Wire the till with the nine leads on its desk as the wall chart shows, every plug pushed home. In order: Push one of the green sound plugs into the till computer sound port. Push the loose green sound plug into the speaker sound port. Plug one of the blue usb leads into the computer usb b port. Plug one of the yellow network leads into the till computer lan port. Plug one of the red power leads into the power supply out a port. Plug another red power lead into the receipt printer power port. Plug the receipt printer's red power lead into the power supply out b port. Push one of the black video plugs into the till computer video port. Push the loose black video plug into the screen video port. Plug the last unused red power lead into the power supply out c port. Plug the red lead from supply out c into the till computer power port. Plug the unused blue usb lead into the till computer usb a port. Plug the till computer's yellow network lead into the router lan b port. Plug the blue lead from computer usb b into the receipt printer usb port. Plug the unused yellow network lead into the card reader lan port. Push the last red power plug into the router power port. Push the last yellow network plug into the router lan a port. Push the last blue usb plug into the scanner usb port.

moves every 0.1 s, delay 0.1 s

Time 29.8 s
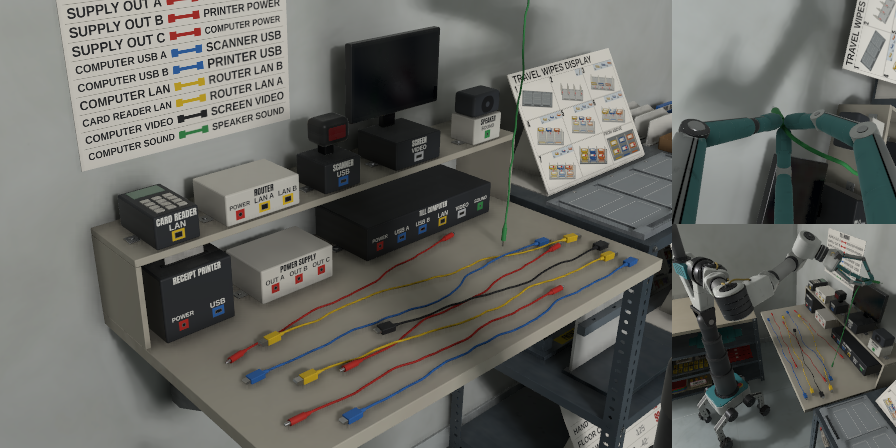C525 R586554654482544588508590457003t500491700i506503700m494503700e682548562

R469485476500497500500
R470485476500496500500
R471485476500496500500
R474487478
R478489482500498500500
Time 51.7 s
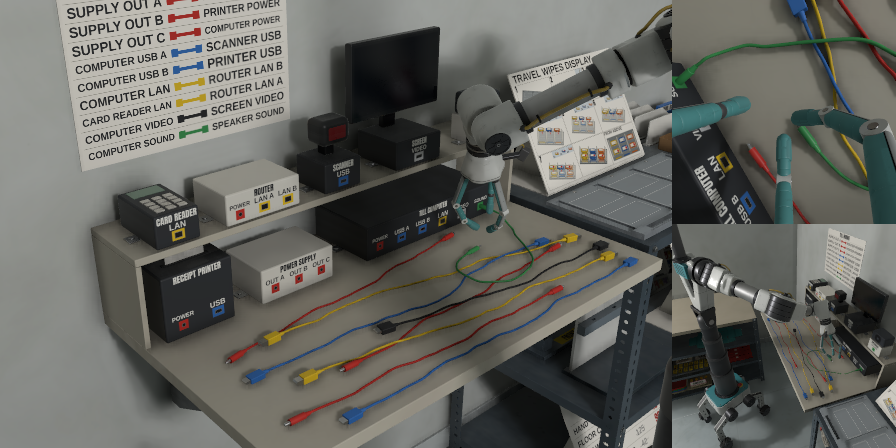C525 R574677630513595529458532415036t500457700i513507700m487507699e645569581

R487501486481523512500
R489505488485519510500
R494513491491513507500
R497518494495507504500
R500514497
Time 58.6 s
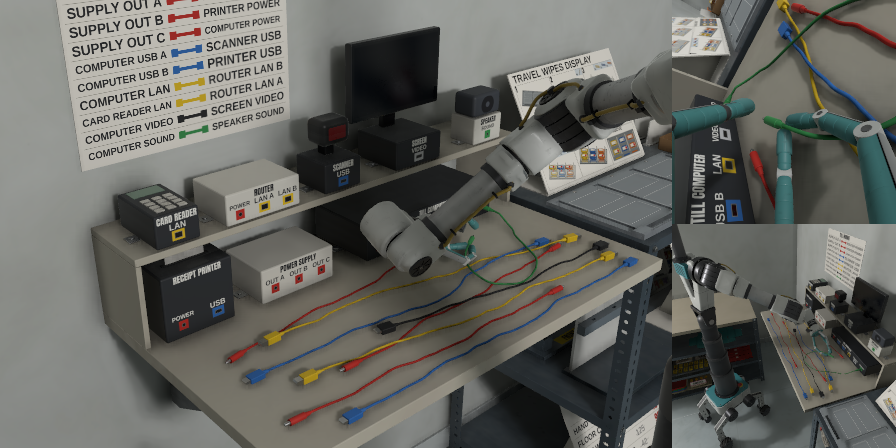C525 R566684623561544566470590468023t500463701i507505699m493505699e597600574

Rt500508500
Rt500508500
Rt500508500
Rt500508500
Rt500508499
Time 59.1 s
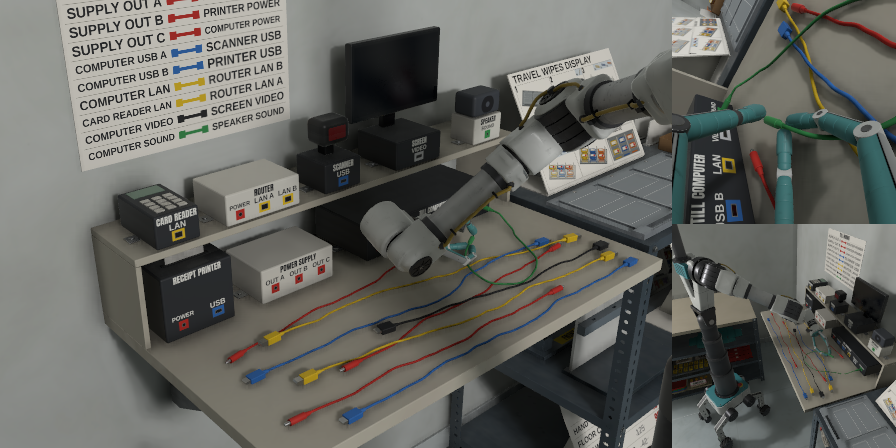C525 R566684623561544565470590468016t500475701i507505699m493505699e597600574

Rt500508499
Rt500508499
Rt500507499
Rt500504500
Rt500504500i498499500m502499500
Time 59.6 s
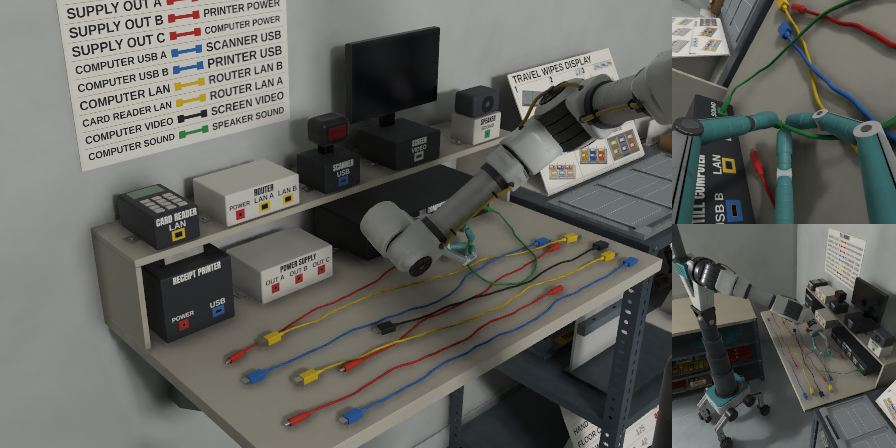C525 R566684623561544565470590468007t500488699i507505699m493505699e597600574

Rm502498500
Rt500504500m504497500
Rt500505499i498497500m505495499
Rt500506499i497496500m506494499
Rt500506498i496495499m507493497
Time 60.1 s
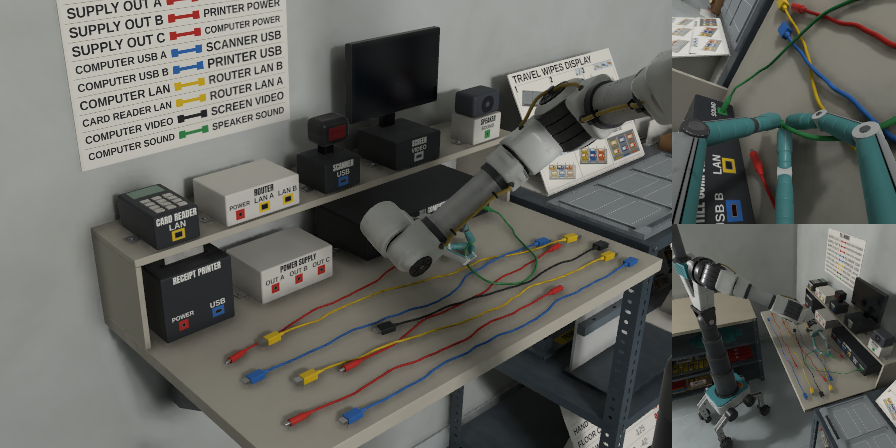C525 R566684623561544565470590468004t500491700i507505700m494504701e597600574

Rt500507497i495495498m507493496
Rt500506497i494495497m505495497
hold
hold
hold
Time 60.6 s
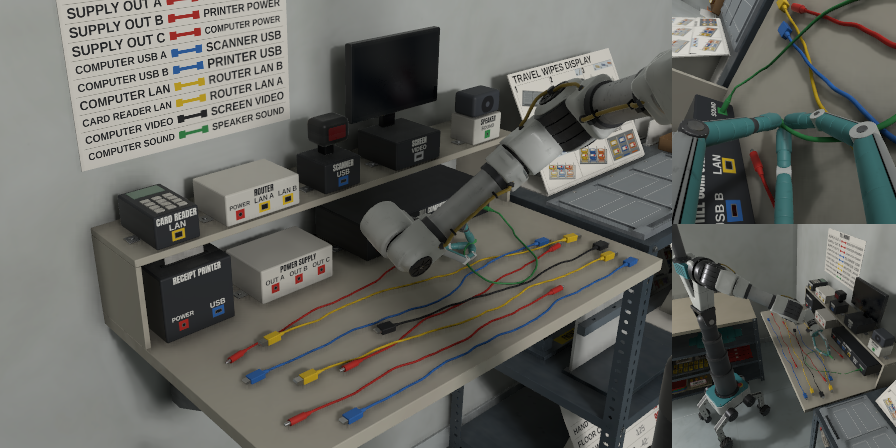C525 R566684623561544565470590468003t500490700i506503700m494503700e597600574

R499490497
R498483495
R493478491
R490479487
R488483485
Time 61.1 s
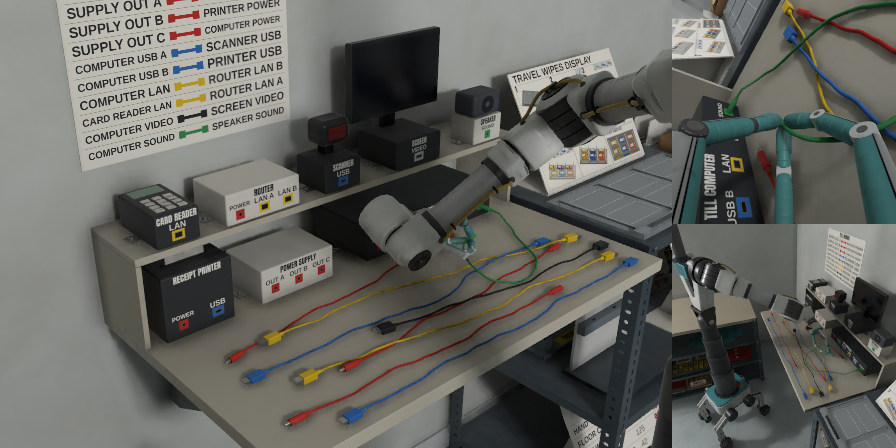C525 R565680622561544566470590468003t500490700i506503700m494503700e598598574

R489488486
R493493491
hold
R500497498
hold
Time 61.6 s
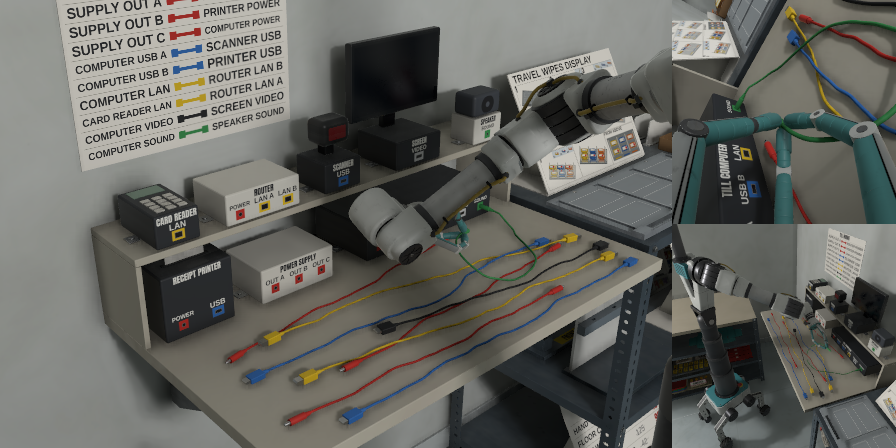C525 R561676618561544565470590468003t500490700i506503700m494503700e596598574

hold
R508488505
R516477512501499500500
R526464520501498500500e531473517
R533456525501497500500e539466519
R535451528501497499500
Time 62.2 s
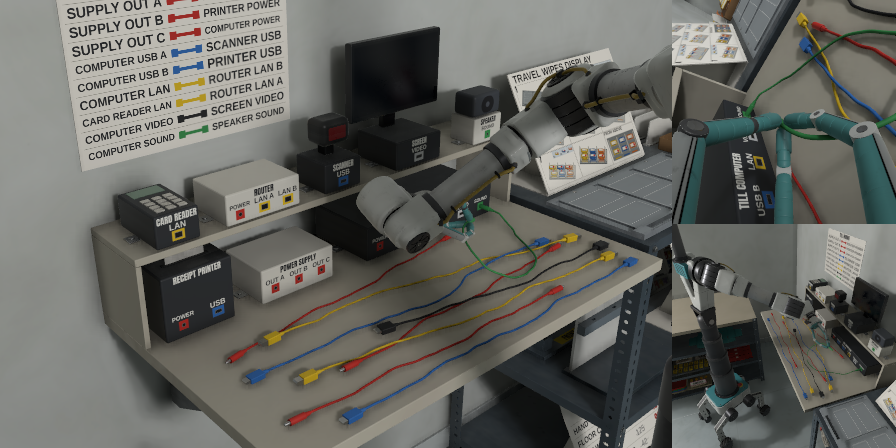C525 R567667623560544567471590468003t500490700i506503700m494503700e606590579

R536450528501497499500
R536450528501497499500
R536449528501497499500
R535449528501496499500
R534449528501496499500
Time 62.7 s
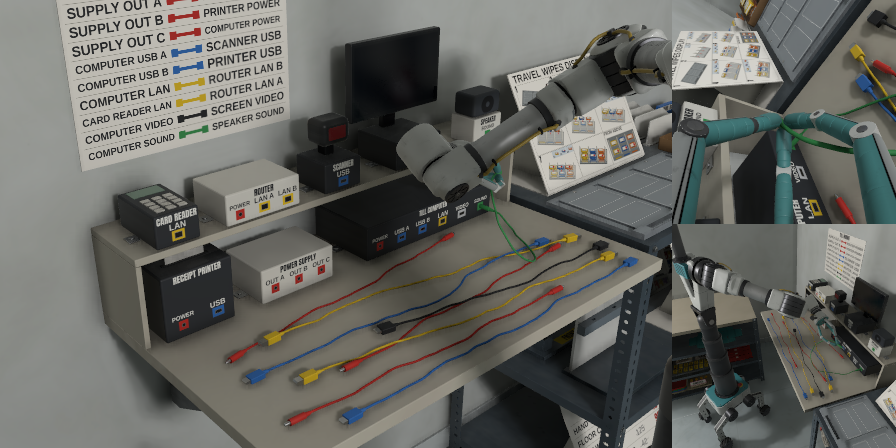C525 R582646636557543570473591467003t500490700i506503700m494503700e627576584

R534449528501496499500
R534448528501495499500
R533448529502494499500
R532447529502494499500
R530447529502494499500
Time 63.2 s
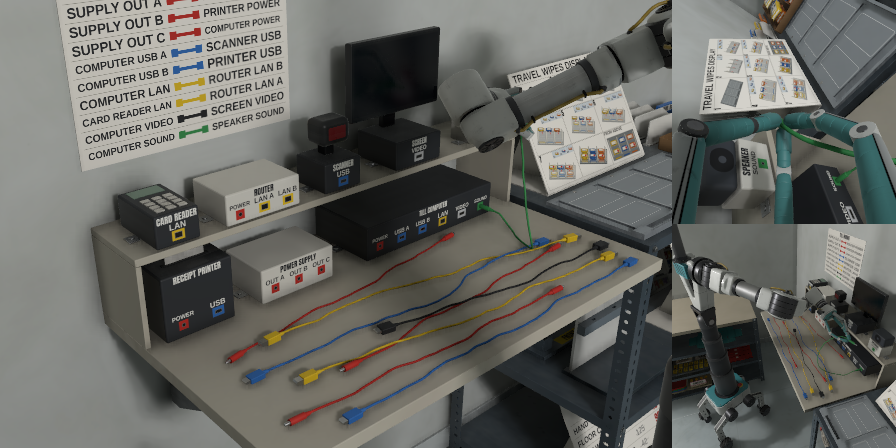C525 R595626648552541574476591466003t500490700i506503700m494503700e644567582

R529447529502493499500
R528446529502492499500
R529446529502492499500
R530446530502492499500e536488483
R530451531503491499500e535491482
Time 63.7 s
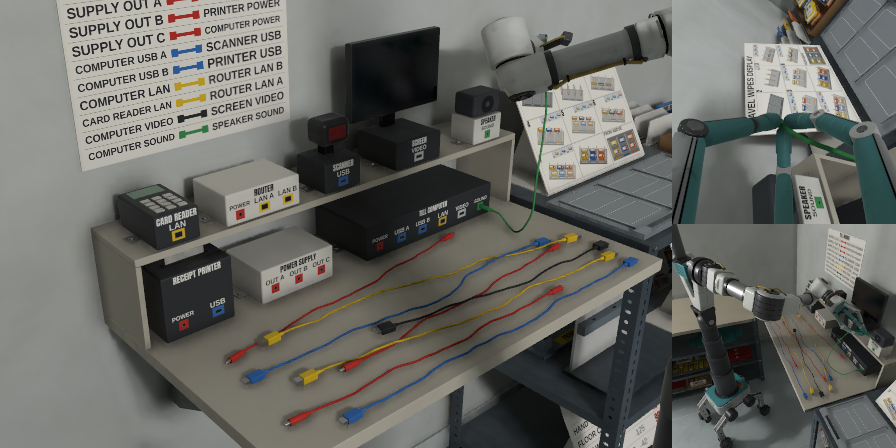C525 R608603662545539580481592466003t500490700i506503700m494503700e661559576

R533469531504487499500e539491477
R536493530505484499500
R534522524505482499500
R527545516505481499500
R515559505504479499500e523493481
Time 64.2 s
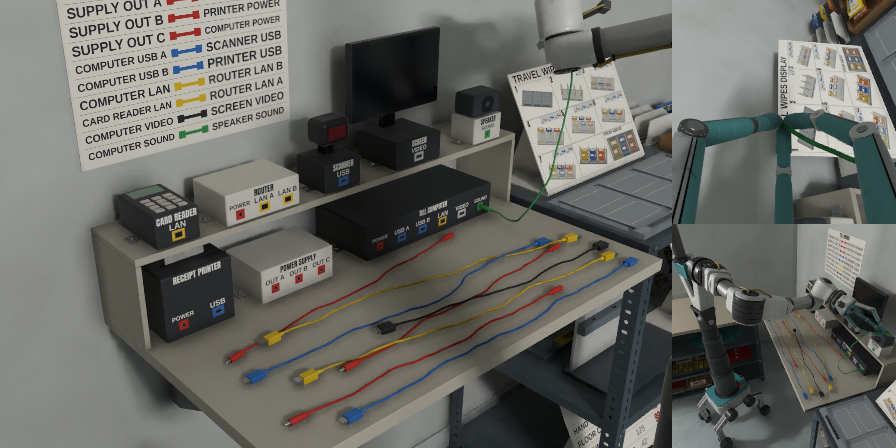C525 R622595678527533590490594468003t500490700i506503700m494503700e680553564

R506564496504478499500e517500486
R495561485504477500500
R485556477505477501500
R476550469505477501500
R470546465504477501500
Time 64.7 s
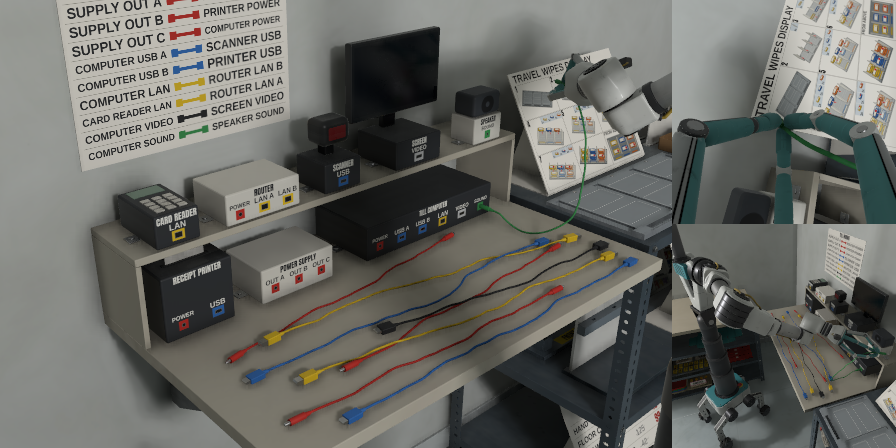C525 R621618676499527596499596473003t500490700i506503700m494503700e685553559

R467543464504477501500e496513505
R467541466504477501500e488512511
R468536475504480501500e476505520
R469530485503484500500e466500526
R472521498502489500500e465502525
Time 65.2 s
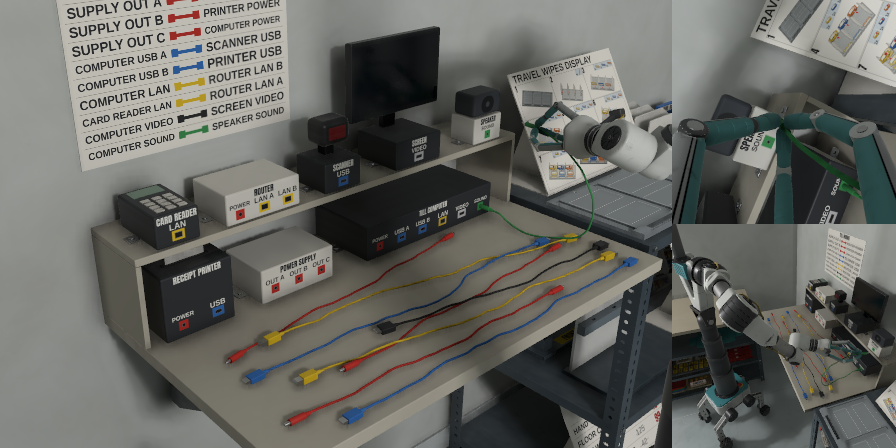C525 R605637662467519592506598482003t500490700i506503700m494503700e682557563

R477512506e470505520
R486504507
hold
R498498500
hold
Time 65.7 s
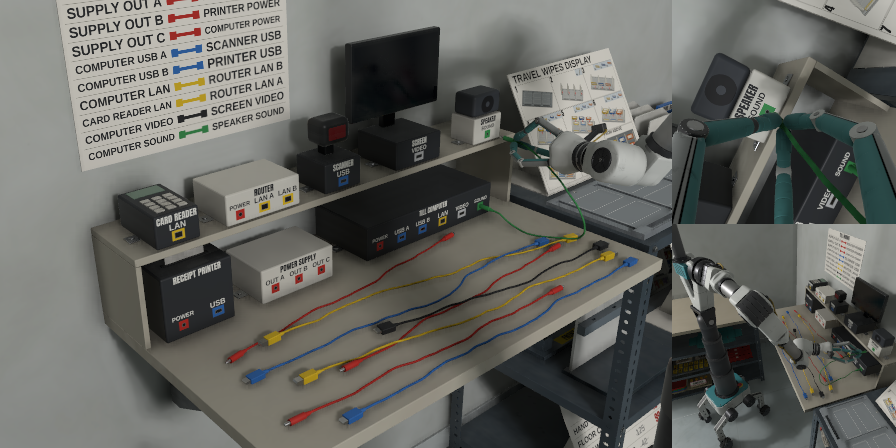C525 R596644663458518589507598484003t500490700i506503700m494503700e672557570

hold
hold
R508488504
R517476510500501500500
R528463517500502500500
R534454521500503500500
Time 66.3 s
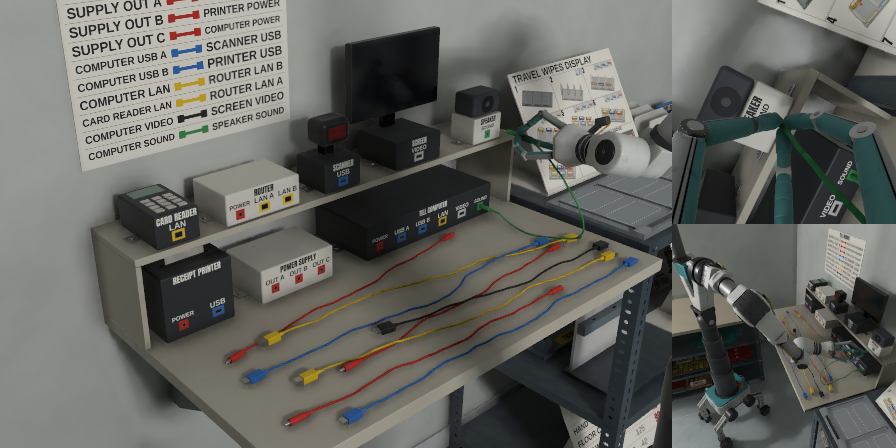C525 R601637667460518590507598484003t500490700i506503700m494503700e676554567

R537450523500504500500
R538449524500504500500
R540454527500505500500
R544461530501506500500e514493486
R547474533501509500500e507499493
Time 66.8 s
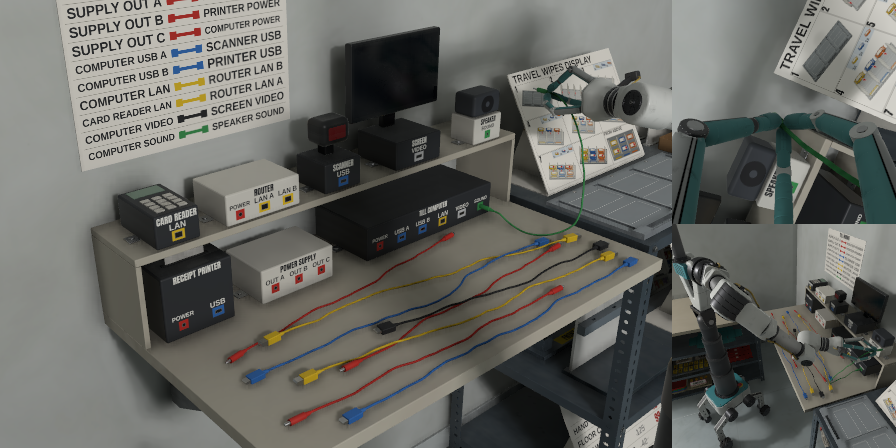C525 R619617679466518592506598483003t500490700i506503700m494503700e686545557

R549487536501511500500e499506502
R548502537500513500500
R547513538500514500500
R546520537500515500500
R546523537500516500500
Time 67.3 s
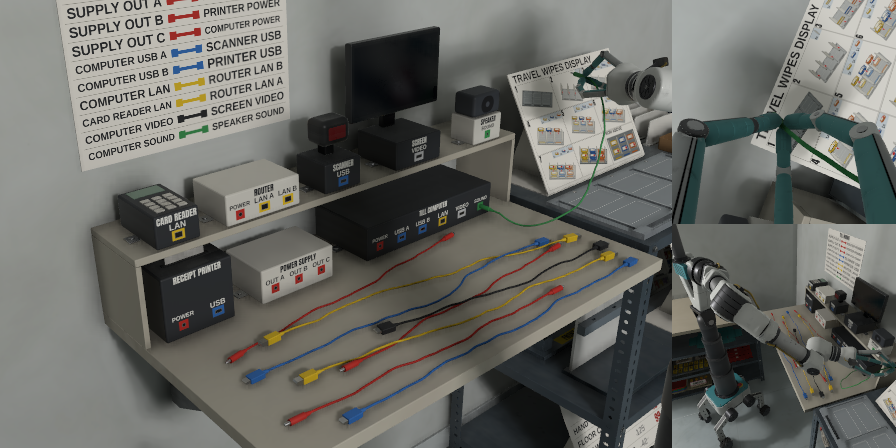C525 R640618694481518597503598482003t500490700i506503700m494503700e685547558

R546525536500516500500
R543527533500515500500
R529532520
R510538503500504500500
R489539482500496499500
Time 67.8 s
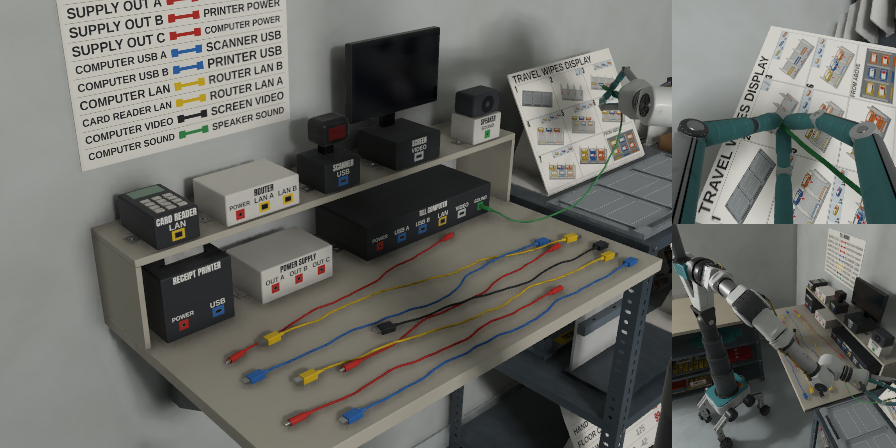C525 R659631708500518598499598482003t500490700i506503700m494503700e674556568

R473537468500490499500
R464533459500487499500
R460531456500485500500
R457524455500486500500
R455518455499486500500
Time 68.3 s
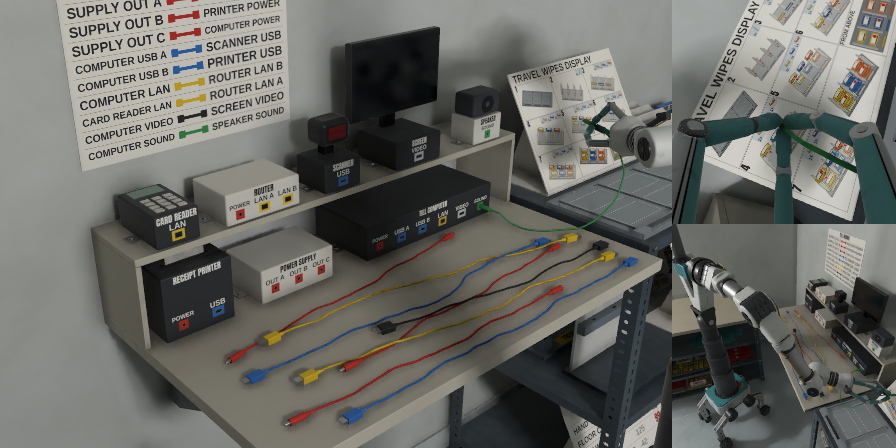C525 R645647694484517597503598483003t500490700i506503700m494503700e669559572

R452508455500488500500
R451499455500489500500
R449491456500491500500e495488501
R450486457500492500500e497487501
R449484457500492500500
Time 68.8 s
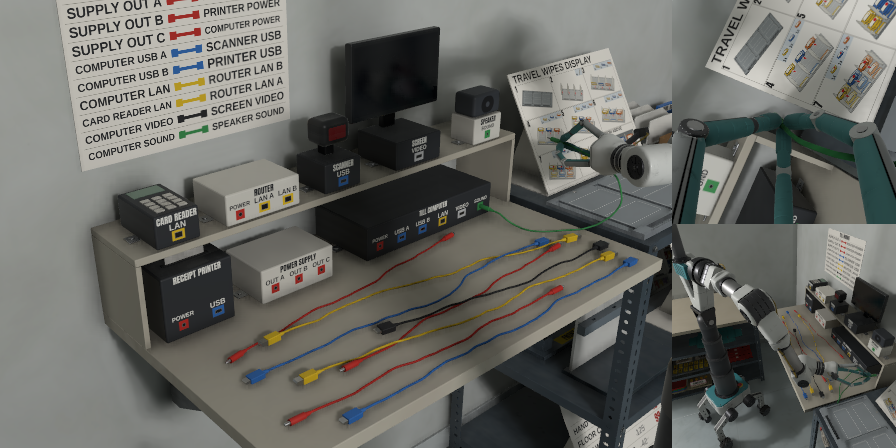C525 R620648673468518593506598483003t500490700i506503700m494503700e670554571

R450483460500492501500
R453486468500493501500
R457490479501494500500
R464495494501496500500
R473498505
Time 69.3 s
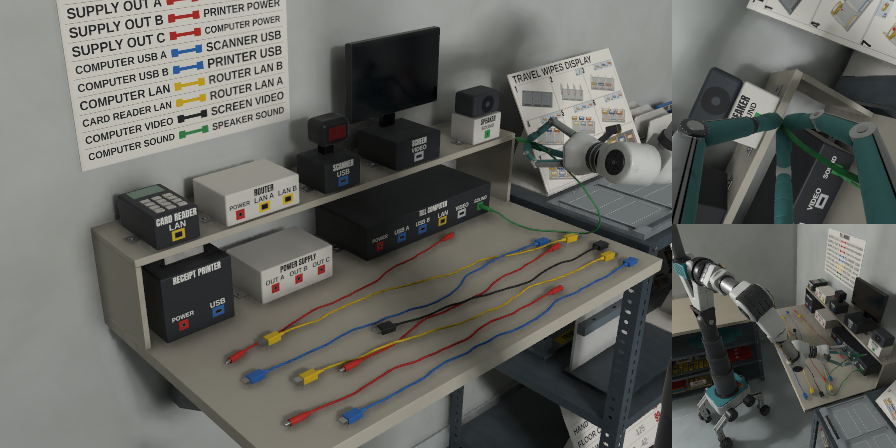C525 R601644661460518590507598484003t500490700i506503700m494503700e670552570

R484499507
R494499504500499500500
hold
R500498499
hold
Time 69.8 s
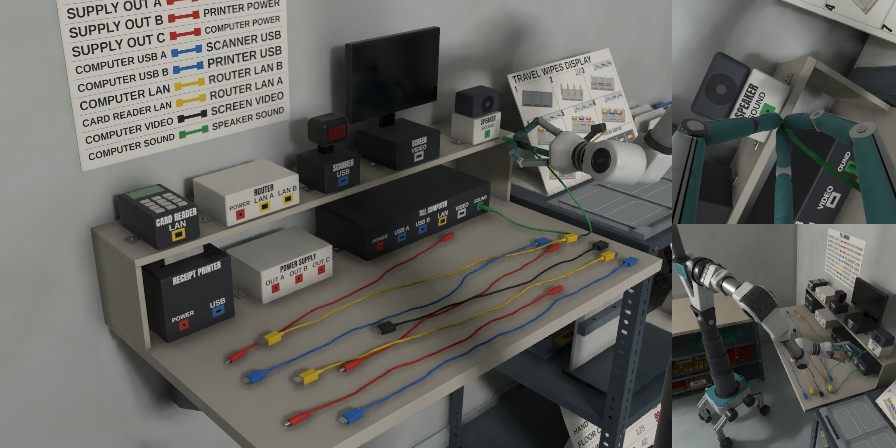C525 R596644663458518589508598484003t500490700i506503700m494503700e668555572

hold
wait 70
R497499503502499501500
R494499508504498502500
R492500510504497502500
R493500509503498502500
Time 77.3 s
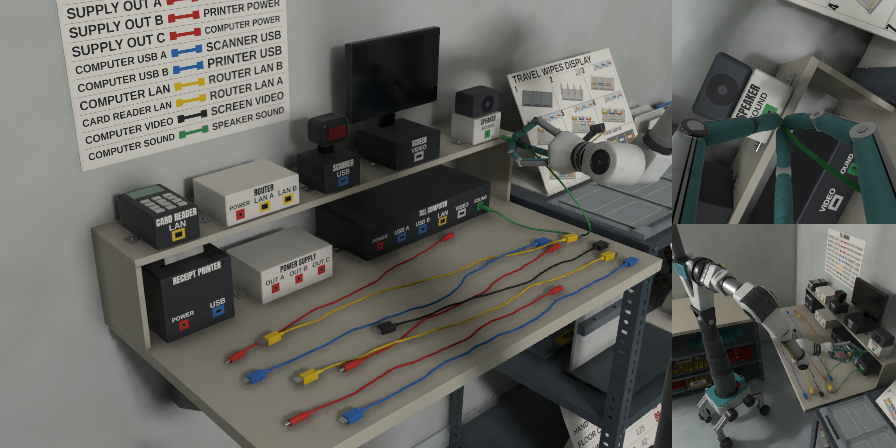C525 R595644664457516589507599486003t500490700i506503700m494503700e667556573

R495500504
hold
hold
R500498499
hold
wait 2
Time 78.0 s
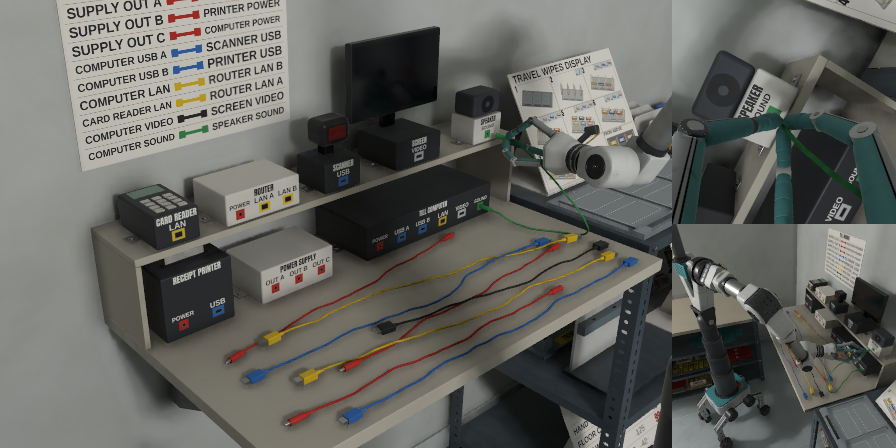C525 R593644667455513588505599488003t500490700i506503700m494503700e665558574

R499499499
R497499500
R496500501
R496500501
R496500501
R497499501
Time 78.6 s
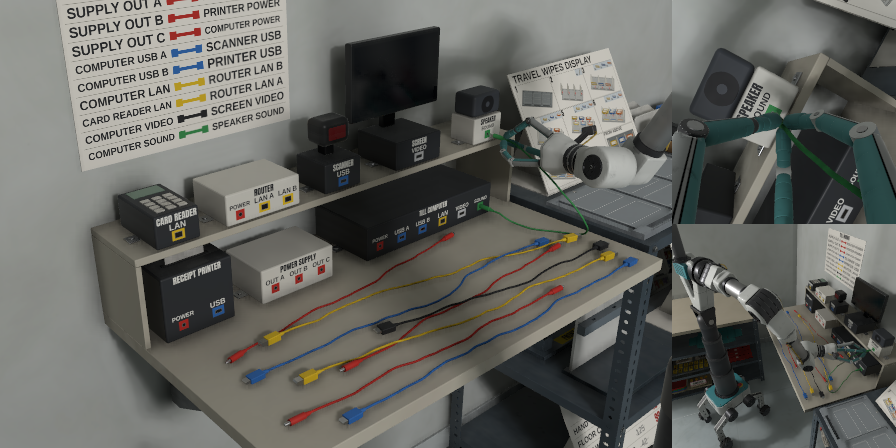C525 R591645668455513588505599488003t500490700i506503700m494503700e663559575

R497498502
R498498503501499500500
R499498504503494502500
R501499505506488504500
R503500505508483505500
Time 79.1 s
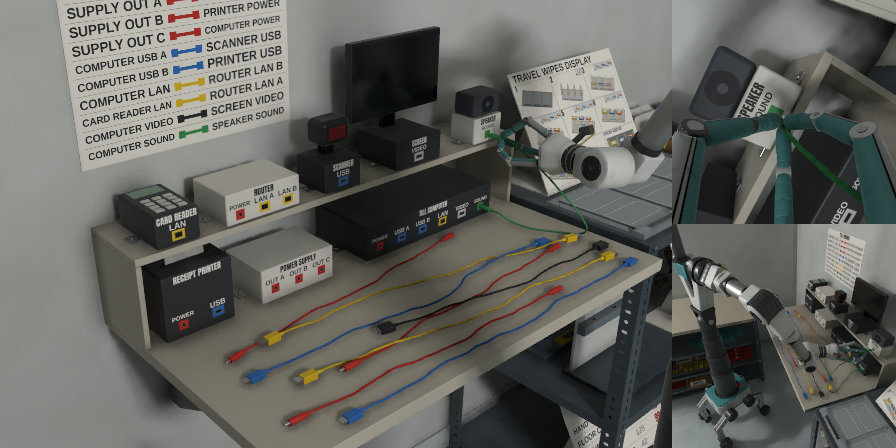C525 R590644670451510587504599491003t500491700i506503700m494503700e663560575

R503502503508482505500
R501501501506487504500
hold
hold
hold
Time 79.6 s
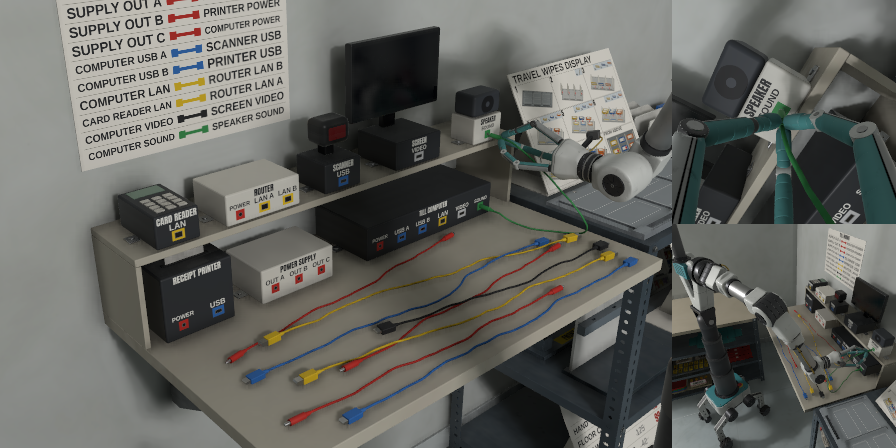C525 R591645670436500577500600500002t500490700i505503699m494503700e658564577

Rt500502500i501501500m501500499
Rm502500498
Rt500506499i497499497m504499497
Rt500507500i494497497m506496497
Ri492495496m508493496
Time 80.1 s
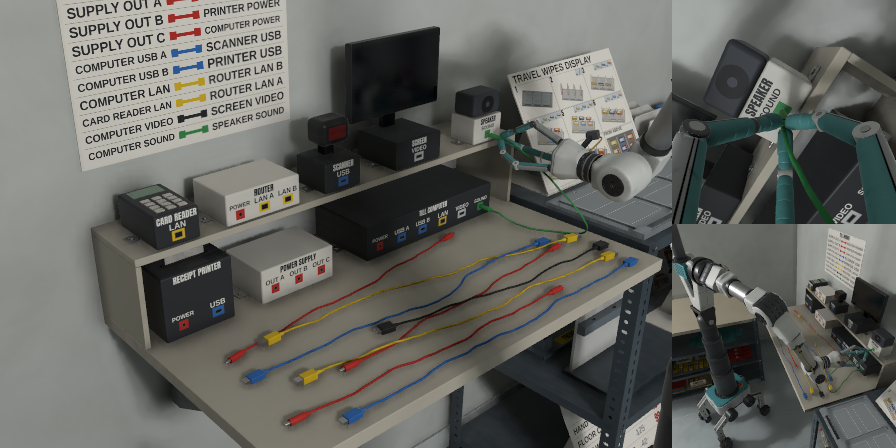C525 R590644670436500577500600500003t500492700i506505699m494505699e658564577

Rt500507499i490492496m509490496
Rt500508497i491491496
Rt500507496m508489495
hold
hold
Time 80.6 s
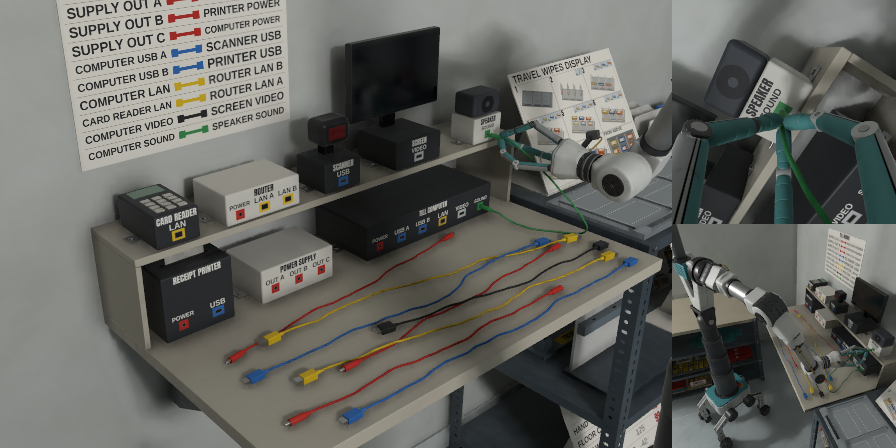C525 R590644670436499577499600500002t500491701i505502699m494503699e658564577

hold
hold
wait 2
R499498500
hold
hold
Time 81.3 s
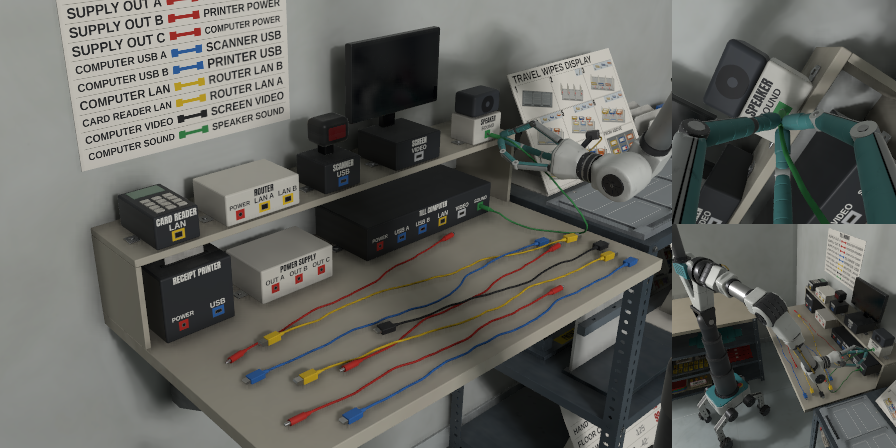C525 R590644670436500577500600500002t500490700i505502698m494502699e658564577

R499499500t500504499i498500499m504500499
R498499501t500507498i496500499m507499498
R497499502t500510497i494499498m510498497
R495499503t500513497i491497497m513495496
R494498504t500513497i489494496m515491495
R493498504t500513496i486490494m516487493
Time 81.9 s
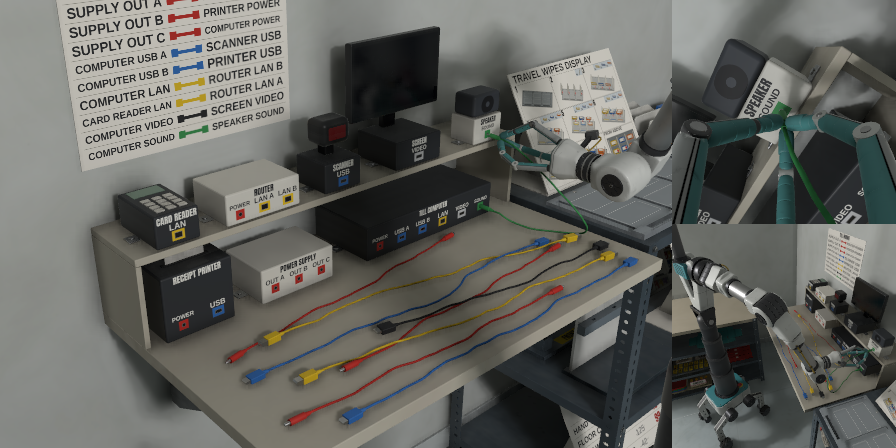C525 R590645671436500577500600500002t500493700i505505699m495506699e657565577

R493498505i484486493m517482491
R492498505
R492498506t500501499i497497499m502496498
R493499506t500503498i496496498m504494497
Rt500505497i494495497m505492496
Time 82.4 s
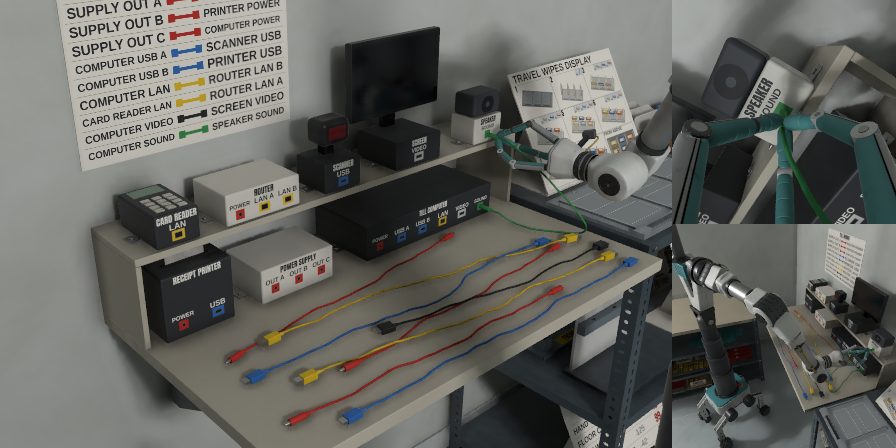C525 R589645671436500577500600500002t500491700i505503699m495504699e656566578

Rt500508497i491493496m508490495
Rt500512497i489493495m510488494
R495498503t500515496i487492494m513488494
Rt500518496i486491494m515487494
R495499502
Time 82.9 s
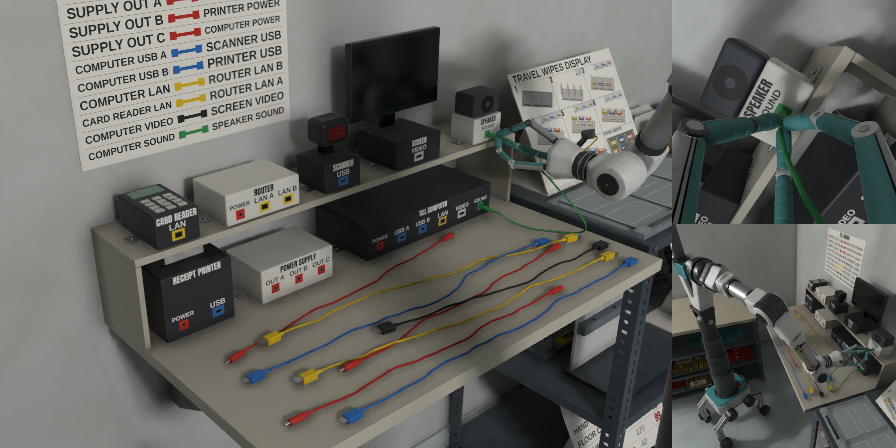C525 R589644672436499577500600500002t500491700i505503698m494503698e656566578

R496499502
R497500501t500503498i497497499m504497498
R498499501t500505497i496496498m506495497
Rt500508496i494494498m509493496
Rt500511496i492493497m511491495
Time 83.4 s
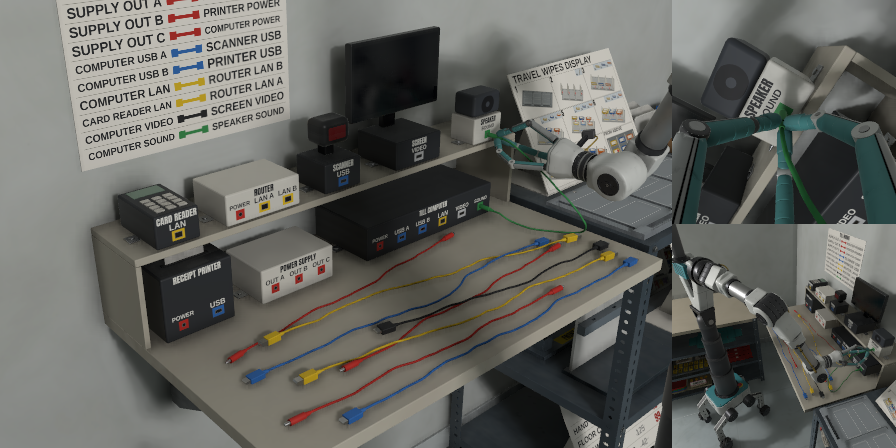C525 R589645672436499577499600500003t500490700i505503699m494504699e656566578

Rt500514496i489492496m513489494
Rt500516496i487490494m515487492
hold
Rt500487500i509505500m490506500
Rt500489497i514508499m486508499
Rt500491496i513508499m487508499
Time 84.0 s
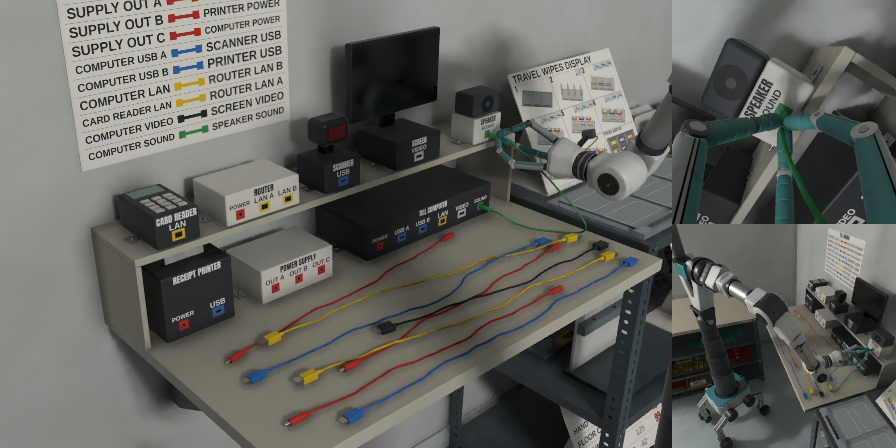C525 R589644672436499577499600500003t500490700i506503699m494504698e657565578

Rt500493499i508505501m492504501
Rt500497501i499499501m502499501
Rt500500503i496497502m505497502
Ri495497501m505497501
hold
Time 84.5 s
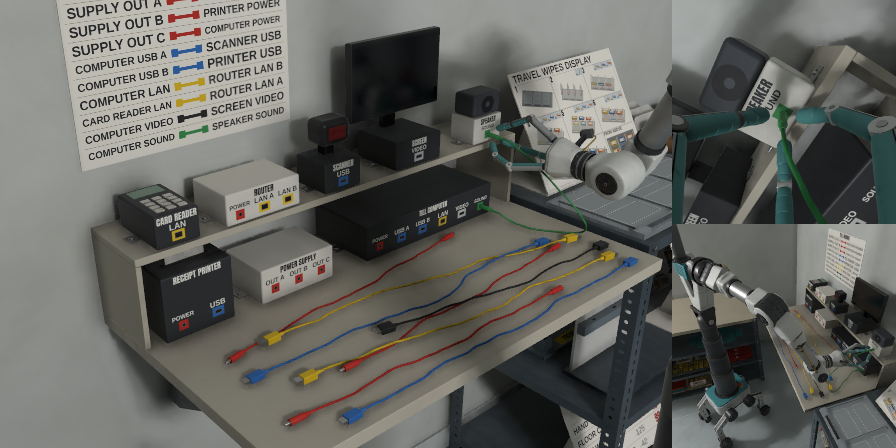C525 R588645672436500577500600500025t500479699i515509700m485509699e657565578

Rm501499500
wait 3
R502498496
R505498495
R507498494
R507498494
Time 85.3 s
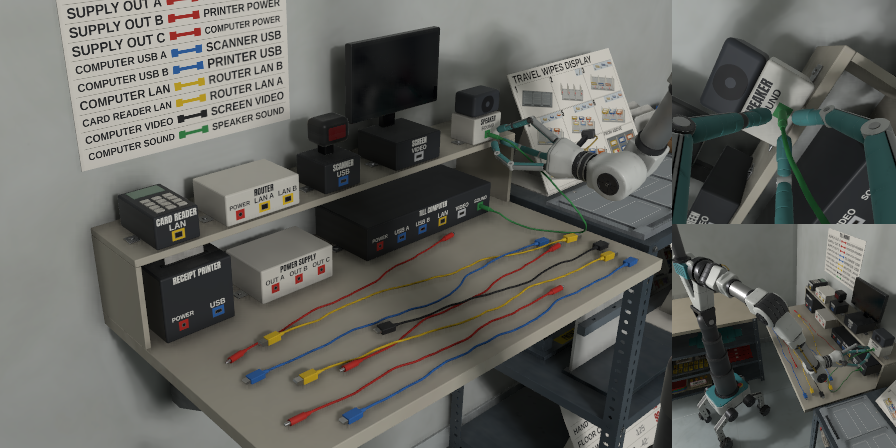C525 R589645672436500577500600500022t500480700i513508700m486508699e657565578

R505498495
hold
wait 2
R500498499
R499498500
hold
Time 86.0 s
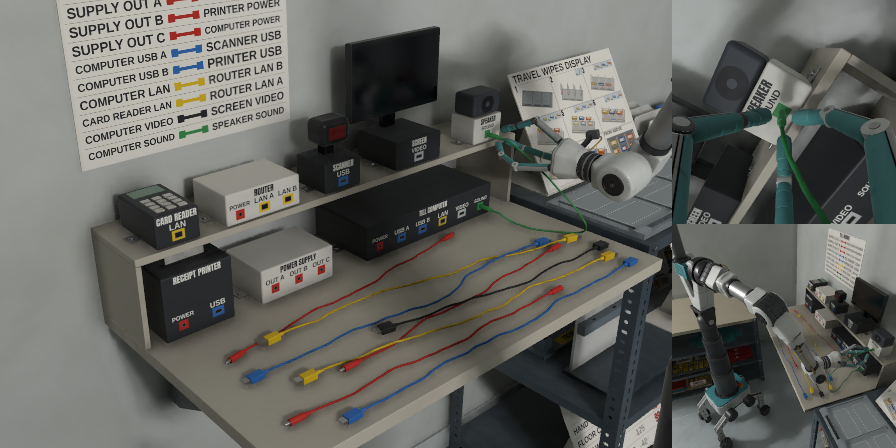C525 R590644671436500577500600500022t500480700i513508700m486508699e658564577

R499498500
hold
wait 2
Rt500506501i494496500m505497501
hold
Rt500507500i493496500m506496500
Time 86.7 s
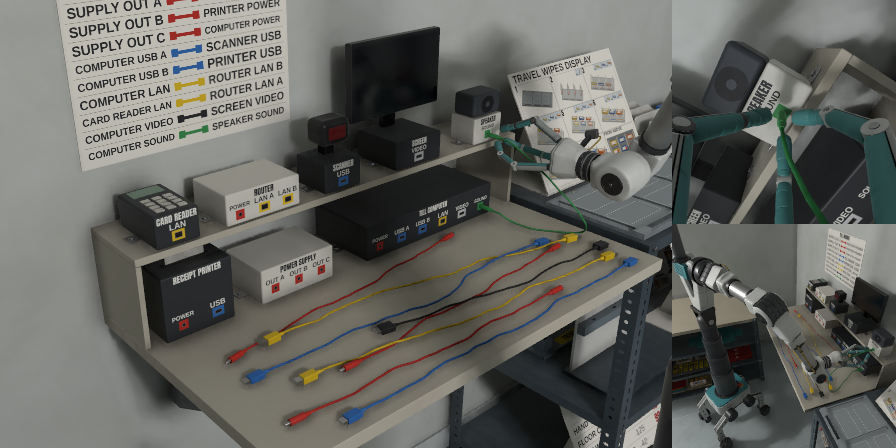C525 R590644671436500577500600500019t500481700i512507700m487508700e658565577

Rt500507499m505497499
Rm503498499
Rm503498499
Rt500502499i499500499m504497498
Rt500503499i499499499m506496498
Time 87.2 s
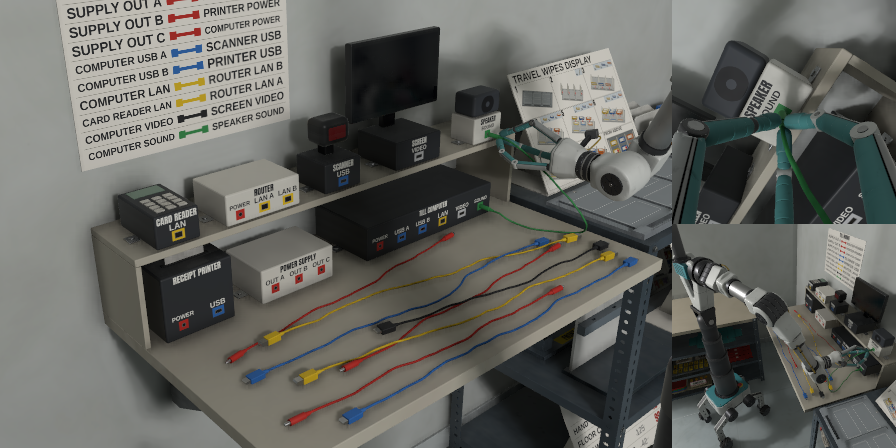C525 R590644671436500577500600500004t500490700i506504700m493504700e658565577

Rt500504499m507495498
Rt500505499i498499499m508494498
Rt500506498i497498498
Ri496498498m508494497
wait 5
Rt500505500i494497498m503497498
Rt500507499i492495496
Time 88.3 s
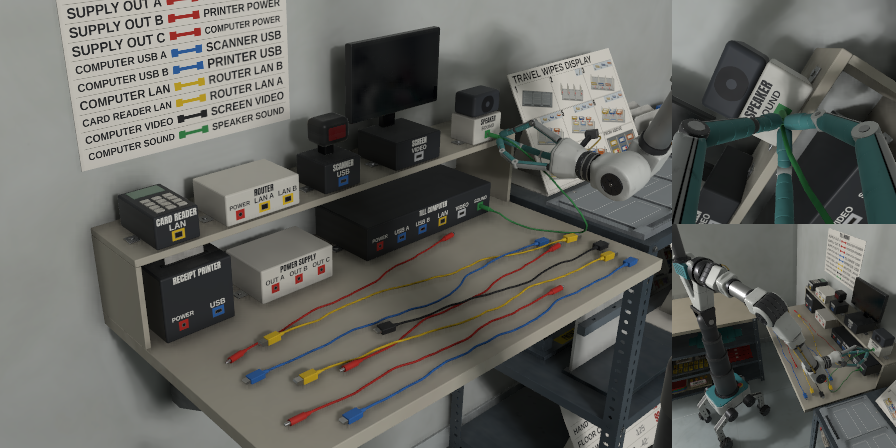C525 R590644671436500577500600500003t500491700i506503699m494504700e658565577

Rt500507499i490494495m503496497
Rt500509498i489493495m504495497
R499499498t500510497m507493496
Rt500510496i491492495m510491495
hold
